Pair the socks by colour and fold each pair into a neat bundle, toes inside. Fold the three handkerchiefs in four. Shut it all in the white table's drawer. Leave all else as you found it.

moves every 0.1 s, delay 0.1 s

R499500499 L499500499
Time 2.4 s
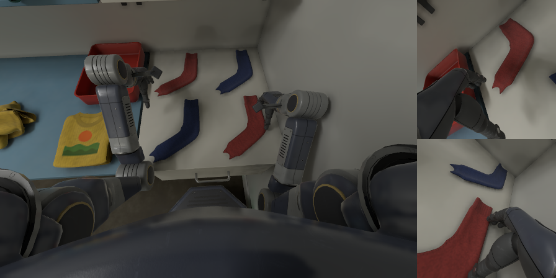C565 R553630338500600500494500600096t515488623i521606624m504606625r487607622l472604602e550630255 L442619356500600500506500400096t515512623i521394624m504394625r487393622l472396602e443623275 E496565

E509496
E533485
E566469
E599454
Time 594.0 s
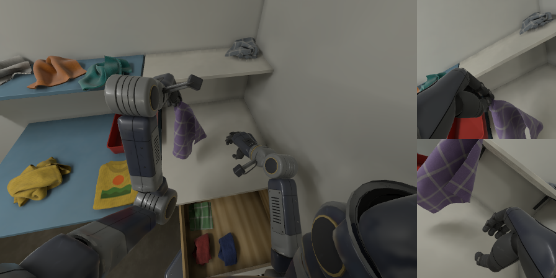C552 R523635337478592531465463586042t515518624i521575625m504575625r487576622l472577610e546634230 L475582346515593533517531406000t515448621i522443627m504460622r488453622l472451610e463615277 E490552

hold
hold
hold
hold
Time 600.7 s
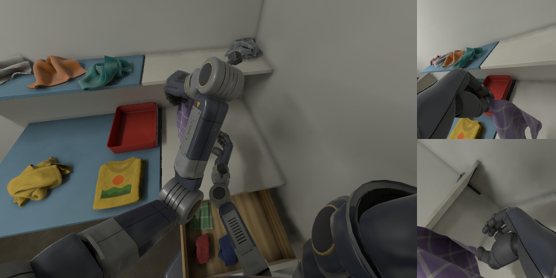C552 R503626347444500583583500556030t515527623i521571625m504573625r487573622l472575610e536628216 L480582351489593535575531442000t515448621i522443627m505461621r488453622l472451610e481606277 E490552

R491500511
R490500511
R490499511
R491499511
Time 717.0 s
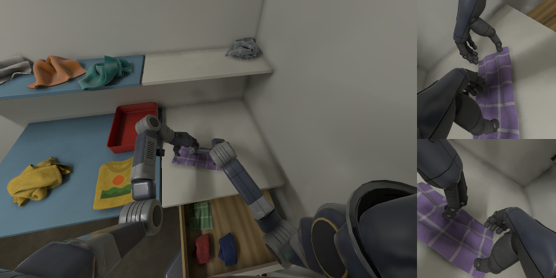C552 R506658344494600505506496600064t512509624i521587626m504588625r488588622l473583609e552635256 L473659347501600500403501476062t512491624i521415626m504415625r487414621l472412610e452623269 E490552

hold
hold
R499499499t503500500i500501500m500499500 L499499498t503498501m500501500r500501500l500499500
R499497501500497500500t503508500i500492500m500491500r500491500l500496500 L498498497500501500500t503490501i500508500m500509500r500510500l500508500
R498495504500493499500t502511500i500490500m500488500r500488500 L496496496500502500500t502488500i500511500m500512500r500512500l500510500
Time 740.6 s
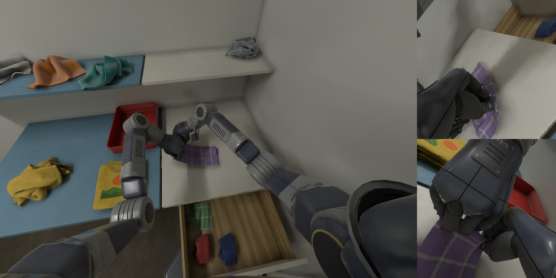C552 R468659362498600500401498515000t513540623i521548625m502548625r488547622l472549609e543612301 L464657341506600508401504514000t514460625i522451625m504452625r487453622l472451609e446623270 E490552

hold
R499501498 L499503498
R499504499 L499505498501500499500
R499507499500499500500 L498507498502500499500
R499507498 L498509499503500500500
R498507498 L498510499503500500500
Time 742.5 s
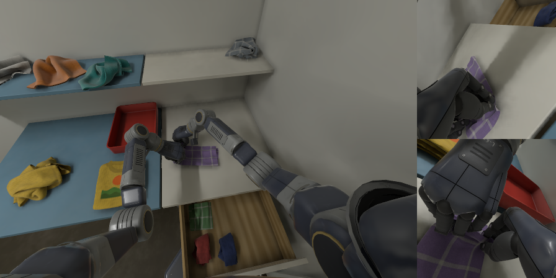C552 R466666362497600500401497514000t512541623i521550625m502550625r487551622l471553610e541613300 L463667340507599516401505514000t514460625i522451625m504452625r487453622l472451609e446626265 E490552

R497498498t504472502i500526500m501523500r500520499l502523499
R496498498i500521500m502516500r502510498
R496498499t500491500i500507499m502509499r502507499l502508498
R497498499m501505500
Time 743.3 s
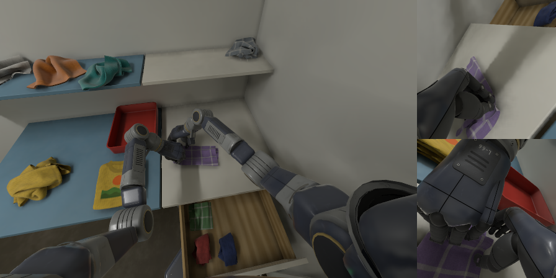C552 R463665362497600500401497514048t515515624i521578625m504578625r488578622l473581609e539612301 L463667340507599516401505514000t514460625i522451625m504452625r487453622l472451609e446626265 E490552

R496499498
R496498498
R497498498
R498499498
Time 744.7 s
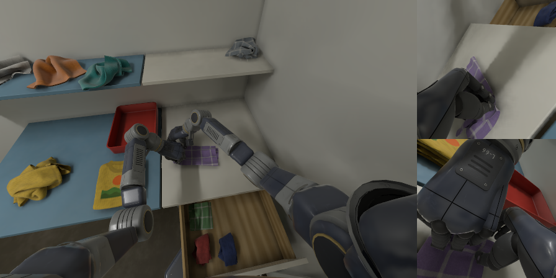C552 R462665361497600500401497514039t515520624i521574625m504573625r488573622l473575609e538612300 L463667340507599516401505514000t514460625i522451625m504452625r487453622l472451609e446626265 E490552

R500504497t500502500i500498500m500499500
R500503498t500510498i500495499m500497499r500496500l500495500
R500502498t500497501i500500501m500500501r500500499l500500501
Rr500501500l500501500
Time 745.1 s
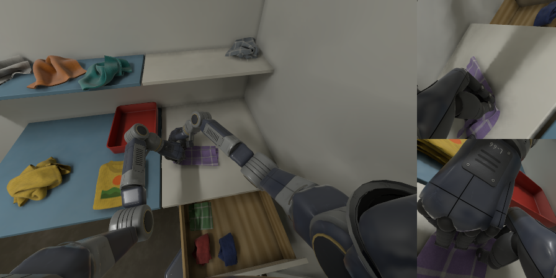C552 R462667360498600501401498514028t515526624i521569625m504570625r488569622l472571609e538613300 L463667341507599516401505514000t514460625i522451625m504452625r487453622l472451609e446626265 E490552

hold
Rr500501500
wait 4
R500502498
R500504498
R500505498t499499500
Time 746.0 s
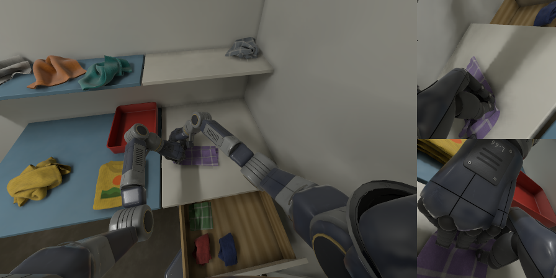C552 R462668360498600501401498514031t515524624i521570625m504570626r488570621l472572609e538613300 L463667341507599516401505514000t514460625i522451625m504452625r487453622l472451609e446626265 E490552

hold
R500506498
R500505498
hold
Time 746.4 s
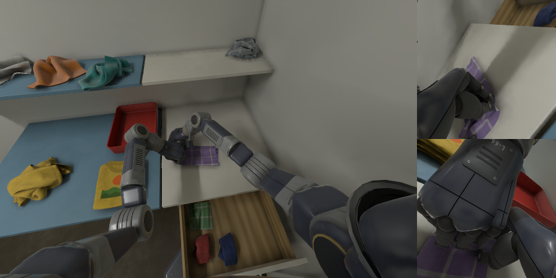C552 R462668361498600501401498514032t515524624i521570625m504570626r488570621l472572609e538613300 L463667341507598516401504514000t514460625i522451625m504452625r487453622l472451609e446626266 E490552

hold
hold
Rt498489500
Rt497484500
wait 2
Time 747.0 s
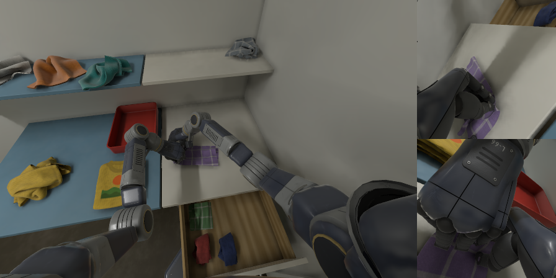C552 R461668361498600501401498514038t514517624i521570625m504570626r488570621l472572609e538612300 L463667341507599516401505514000t514460625i522451625m504452625r487453622l472451609e446626266 E490552

L500500499
hold
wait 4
Rt502511501i500495500m500494500r500495500l500495500
R502505498t502515501
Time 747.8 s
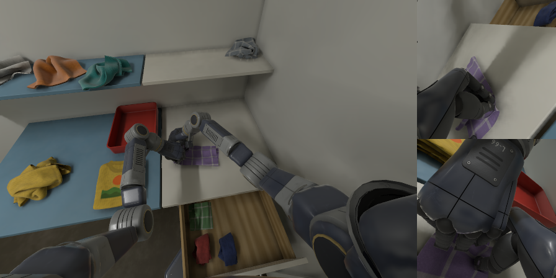C552 R462668361498600501401498514043t513512624i521569625m504570626r488570621l472572609e538612300 L463667341507599516401505514000t514460625i522451625m504452625r487453622l472451609e446626266 E490552

Ri500494500m500494500r500495500l500495500
Rt502503500i500494500m500495500r500495500l500495500
Rt503518495i500490497m500494498r500491500l500491500
R500505497t502505499i500498500m500498500r500497500l500497500
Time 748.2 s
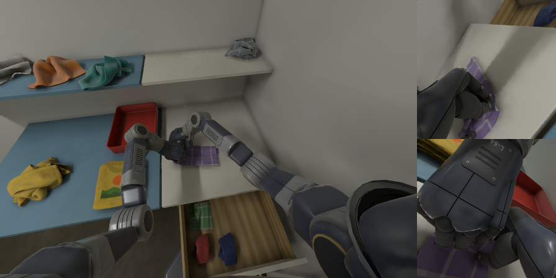C552 R462668361499600501401498514028t513521625i521563626m504563626r488564621l472566609e538612301 L463667341507599516401504514000t514460625i522451625m504452625r487453622l472451609e446626266 E490552

Rt503520496i500494498m500497499r500495500l500495500
Rt503527491i499489496m500494498
R500504497t505537483i499481492m500490496r500496500
R500504498t503527487r500496500l501497500
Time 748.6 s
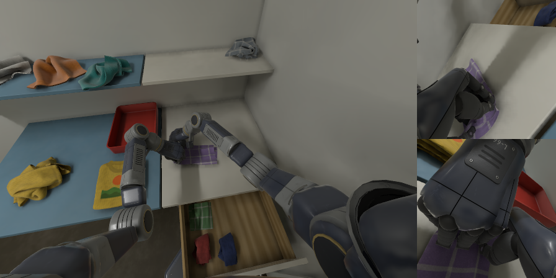C552 R462668360498600501401498514002t516539621i521554623m504558624r488558622l472559609e538613300 L463667341507599516401505514000t514460625i522451625m504452625r487453622l472451609e446626266 E490552

R501504498t503520491i499486495l501497500
R501505498t502515494i498489496m500495499r500497500l500496500
Rt501509497i498491497m500496499r500497500l500496500
Rt501505499i499493498m500497500r500497500
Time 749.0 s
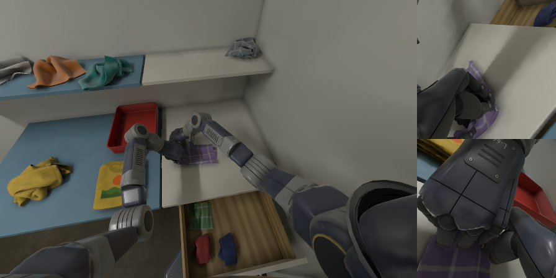C552 R462668361497600501401497514000t515542621i521555624m504555624r488553622l472555609e538613300 L463667341507598516401504514000t514460625i522451625m504452625r487453622l472451609e446626266 E490552

R501506498t501501500i500495499
Rt500499501i500496499m501499500l500499500
R502506498t500498501i500498500r500499500
R503506498t500498501m500500501
R503506497t500497501i500500501
Rt500497501
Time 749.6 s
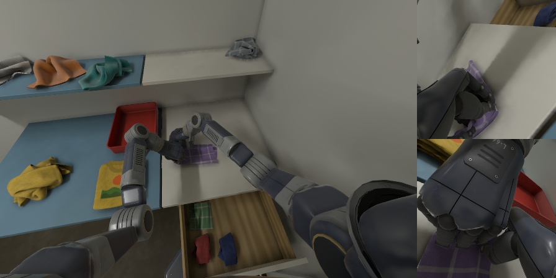C552 R462668361497600501401497514001t515538622i521554625m504555624r488550622l472553609e538613300 L463667341507599516401505514000t514460625i522451625m504452625r487453622l472451609e446626266 E490552

R503507497r500499500l500499500
hold
R504507497
Rt500497501
hold
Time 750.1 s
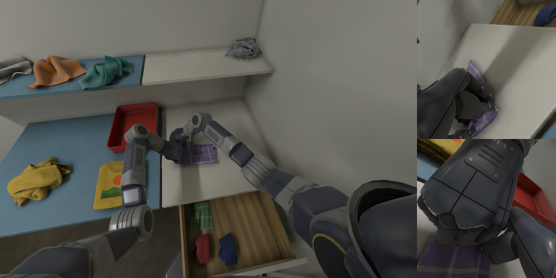C552 R462668361497600501401497514002t515537623i521555625m504554625r488549622l472552609e539613300 L463667341507598516401505514000t514460625i522451625m504452625r487453622l472451609e446626266 E490552

R503507497
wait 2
Rt500501500i500497499m500499500
Rt501513496i500491496m500496498
Rt503526489i499484493m501492497
R502506497t505534481i498480490m501490495l500499500
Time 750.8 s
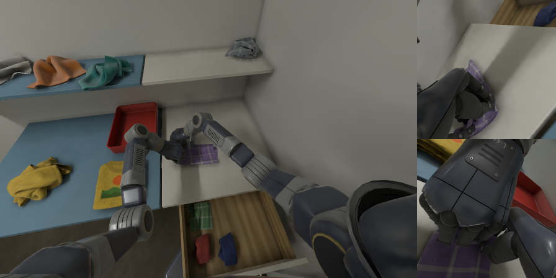C552 R463668361497600501401497514000t515539623i521553625m504553624r488549622l472552609e539613300 L463667341507599516401505514000t514460625i522451625m504452625r487453622l472451609e446626266 E490552

Rt505534481i498479490m501490495r500499500
Ri498478489m500490495
Rr500498500l500499500
Rt505532482m501489495l500498500
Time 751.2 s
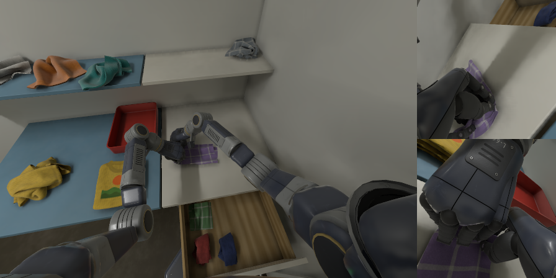C552 R463668361497600501401497514000t515542622i522553625m504553624r488549622l472551609e539613300 L463667341507599516401505514000t514460625i522451625m504452625r487453622l472451609e446626266 E490552

Ri497477489
hold
hold
Rt505533481m499489494
R501506496
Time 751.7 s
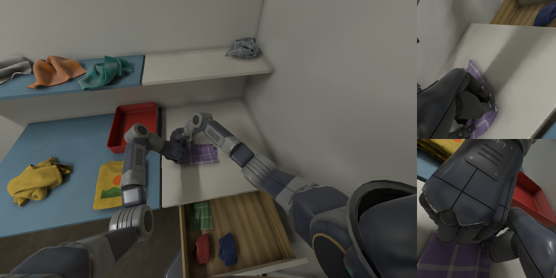C552 R463668361497600501401497514000t515542622i522553625m506552625r488547622l472549609e539613300 L463667341507599516401505514000t514460625i522451625m504452625r487453622l472451609e446626266 E490552

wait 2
R501503496m500488494 L499498499
R502500496 L500495499
R502495497 L500492499
R502491498 L500490499
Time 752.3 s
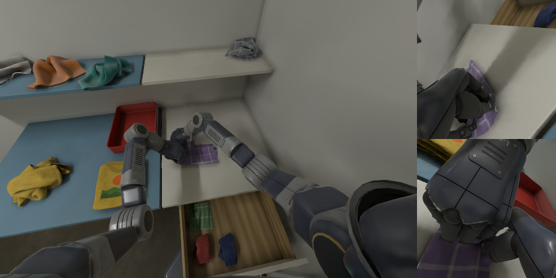C552 R463668360498600500401498514000t516542622i523553625m508552625r488547622l472549609e539614299 L463665341507599516401505514000t514460625i522451625m504452625r487453622l472451609e446626266 E490552

R502488499 L501489498
R502488499 L501489498
R501488499 L500490499
R501488498 L500491499
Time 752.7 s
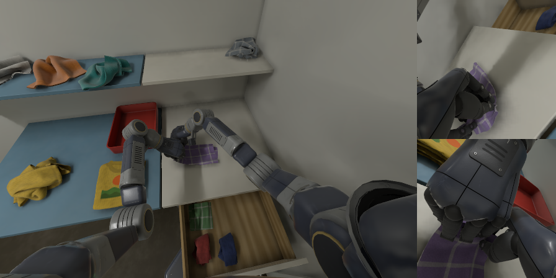C552 R464664360498600501401498514000t516542622i523553625m508552625r488547622l472549609e541613299 L464661341507598516401504514000t514460625i522451625m504452625r487453622l472451609e446625266 E490552

R501490498 L500492499
R501493499 L500494499
R500496499
L499499498
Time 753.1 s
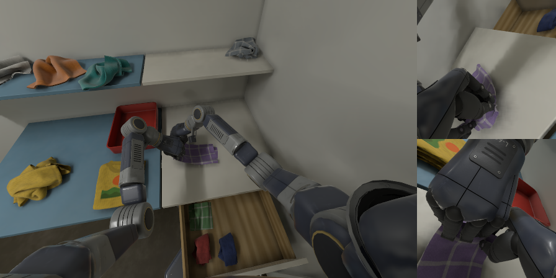C552 R465659360498600501401498514000t516542622i523553625m508552625r488547622l472549609e541613300 L464658341507598516401504514000t514460625i522451625m504452625r487453622l472451609e446625267 E490552

hold
hold
hold
R503495498500499500500 L502496499501499500500
R506489498500498500500 L506491499
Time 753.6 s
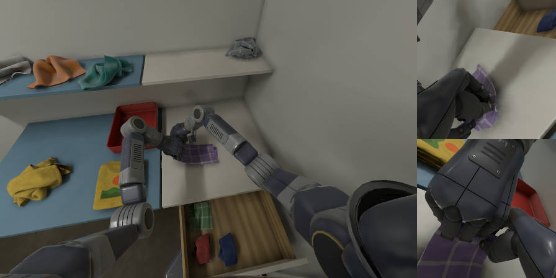C552 R465659360498600500401498514000t516542622i523553625m508552625r488547622l472549609e541613300 L464657341507599516401505514000t514460625i522451625m504452625r487453622l472451609e446625267 E490552

R508484498501497500500 L509487498500498500500
R510482498501497500500 L510484498500497501500
R512480497500496500500 L512482497501497501500
R513478497500495499500 L514481497501497501500
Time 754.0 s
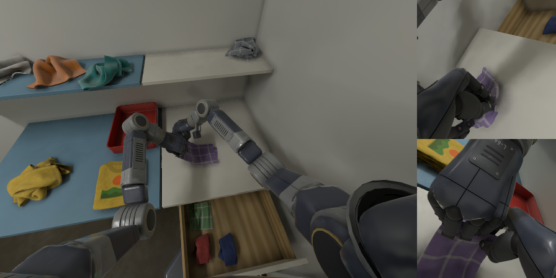C552 R469652360498600501400498509000t516542622i523553625m508552625r488547622l472549609e544613300 L468651340505598517401503510000t514460625i522451625m504452625r487453622l472451609e448625267 E490552

R514478497501496499500 L515480496500497501500
R514478496501496500500 L515480496500497501500
R514479495501496500500 L516480495500498501500
R514480495501496499500 L517480495500498501500e511495506
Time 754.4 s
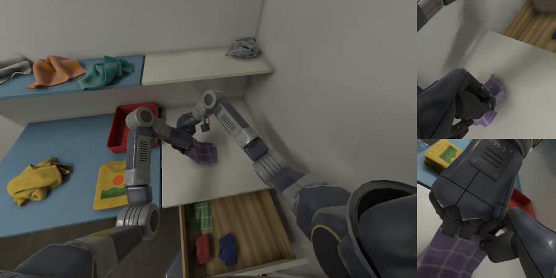C552 R476642359498600502400498502000t516542622i523553625m508552625r488547622l472549609e548612301 L475642339502598517400501506000t514460625i522451625m504452625r487453622l472451609e450625267 E490552

R515481494501496499500 L517481494500498501500
R515481493501496499500 L517481493500498501500
R514481493501496499500 L517481493500498501500
R514481493501496499500 L517481493500498501500
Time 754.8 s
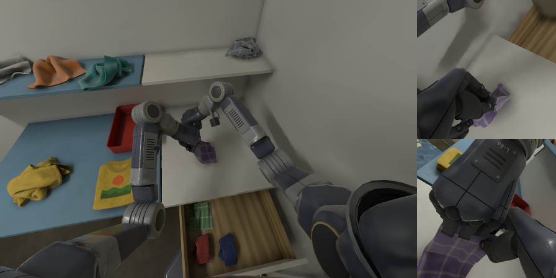C552 R482635357499600504400499497000t516542622i523553625m508552625r488547622l472549609e551611302 L482635337500598517400500503000t514460625i522451625m504452625r487453622l472451609e454623268 E490552

R513481492501496499500e510494505 L517480492500498501500
R513480492501496500500 L516480492499498501500
R512480491501496500500 L516480492499497501500
R512480491501496500500 L515480491500497501500
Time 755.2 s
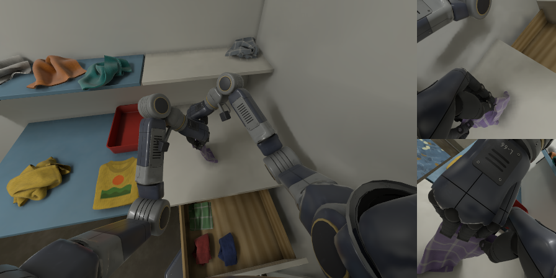C552 R489625354499600506400499490000t516542622i523553625m508552625r488547622l472549609e556610303 L491625334498599516400498499000t514460625i522451625m504452626r487453622l472451609e458621270 E490552

R511481491501496500500 L514482491500497501500
R509483491501496500500 L512483492500498501500
R507486492501497500500 L509486493500498501500
R505489494501498500500 L507489494
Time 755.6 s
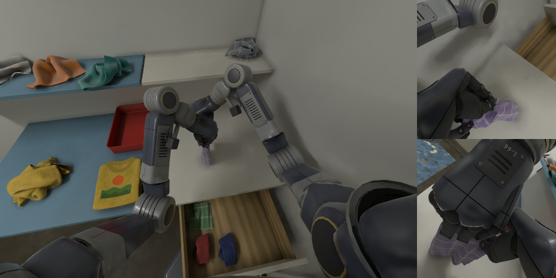C552 R494617351498600508401499484000t516542622i523553625m508552625r488547622l472549609e558608304 L497617331495599516400496495000t514460625i522450625m504452626r487453622l472451609e461619273 E490552

R502494496
R500499498500499499500 L500499498
hold
hold
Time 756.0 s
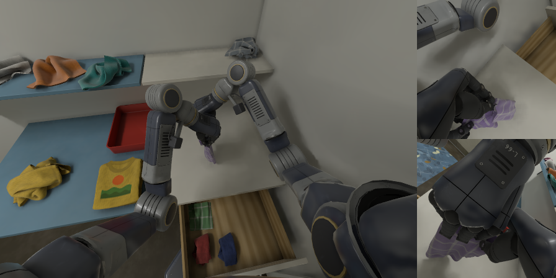C552 R495615350498600509402500482000t516542622i523553625m508552625r488547622l472549609e559608304 L498615330495599516400495495000t514460625i522450625m504452626r487453622l472451609e463618273 E490552

hold
hold
hold
hold
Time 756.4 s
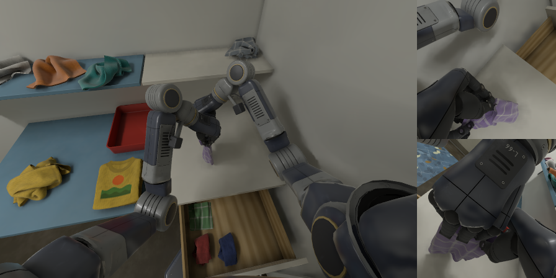C552 R495615350499600509402500482000t516542622i523553625m508552625r488547622l472549609e559607304 L498615330495599516400495495000t514460625i522450625m504452626r487453622l472451609e463618273 E490552

hold
hold
hold
hold
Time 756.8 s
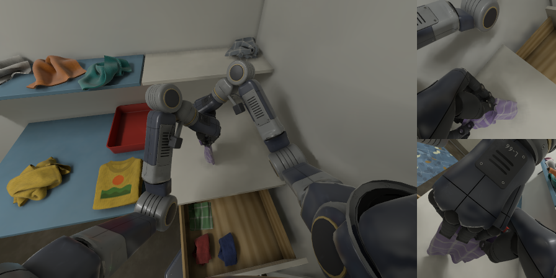C552 R495615350499600509402500482000t516542622i523553625m508552625r488547622l472549609e559607304 L498615330495599516400495495000t514460625i522450625m504452626r487453622l472451609e463618273 E490552

hold
hold
hold
hold
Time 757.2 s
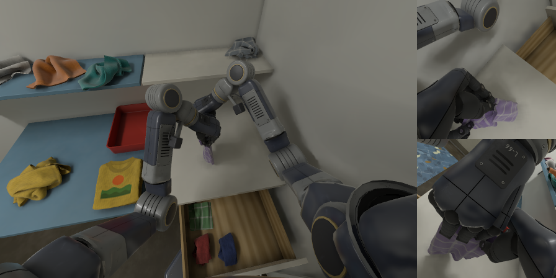C552 R495615350499600509402500482000t516542622i523553625m508552625r488547622l472549609e559607304 L498615330495599516400495495000t514460625i522450625m504452626r487453622l472451609e463618273 E490552

hold
hold
hold
hold
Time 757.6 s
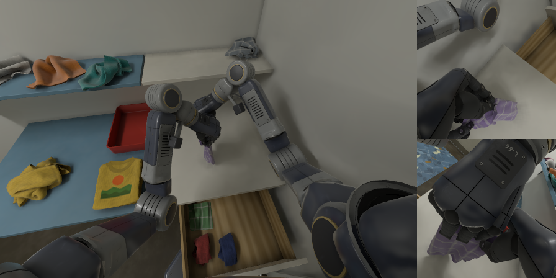C552 R495615350499600509402500482000t516542622i523553625m508552625r488547622l472549609e559607304 L498615330495599516400495495000t514460625i522450625m504452626r487453622l472451609e463618273 E490552

B499500500
B491500500
B477500500
B463500500
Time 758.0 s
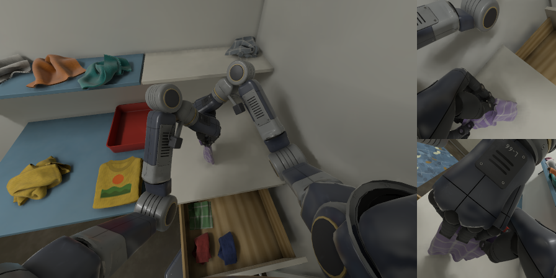C552 R495615349499600508402500482000t516542622i523553625m508552625r488547622l472549609e559607303 L498615330495599516400496495000t514460625i522450625m504452626r487453622l472451609e463618272 E490552

B452500500
B446500500
B447500500
B455500500
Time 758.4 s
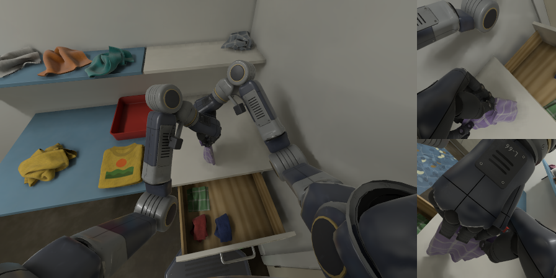C552 R495612349498600509402500483000t516542622i523553625m508552625r488547622l472549609e558605307 L499612330495598516400495495000t514459625i522451625m504451626r487453622l472451609e462616276 E490552

L497501503499499500500 B467500500
B481500500
hold
hold
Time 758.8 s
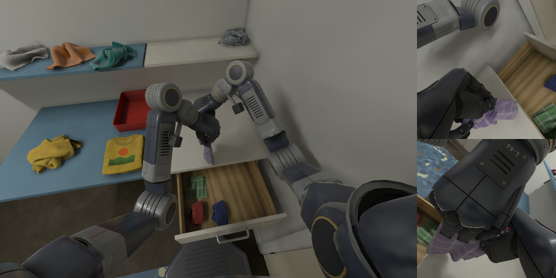C552 R491613355498600509402500482000t516542622i523553625m508552625r488547622l472549609e555605312 L495612335494599516400495493000t514459625i522451625m504451626r487453622l472451609e459616280 E490552

hold
R498499498500500500500
hold
hold
